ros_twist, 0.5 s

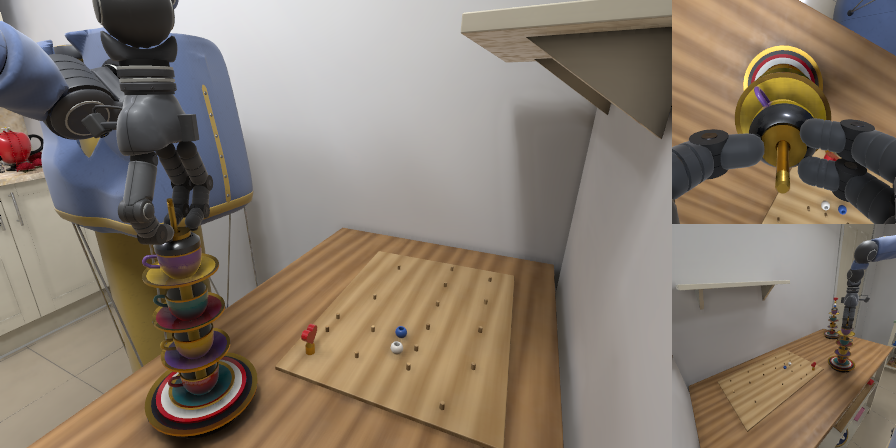R 527 -351 298, 0 0 -100, -45 89 0, 24, tips 0 -26 159, 15 21 160, -15 22 161. Base. Camera 954 -622 475, -50 79 -35, 85 53 -1

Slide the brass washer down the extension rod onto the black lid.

twist: {linear: {x: 0.001, y: 0.000, z: -0.002}, angular: {x: 0.00, y: 0.00, z: 0.00}}
gripper: {position: 0.032}
thumb: {thumb_x: 0.000, thumb_y: -0.016, thumb_z: 0.004}
index: {index_x: 0.000, index_y: 0.016, index_z: 0.003}
middle: {middle_x: 0.000, middle_y: 0.014, middle_z: 0.003}
cmd_vel: {linear: {x: 0.000, y: 0.000}, angular: {z: 0.000}}
